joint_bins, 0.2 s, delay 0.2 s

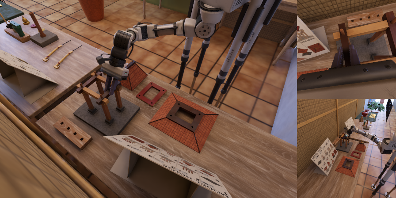R joints 59 75 -67 107 -115 83 26, 841 -56 216, 58 15 -80, 24 -97 -1, 17. Torso joints 642. Base. Camera 1051 418 776, -43 -45 -78, -73 69 0

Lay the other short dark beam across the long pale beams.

128 128 128 128 128 128 128 84 128 128 128 128
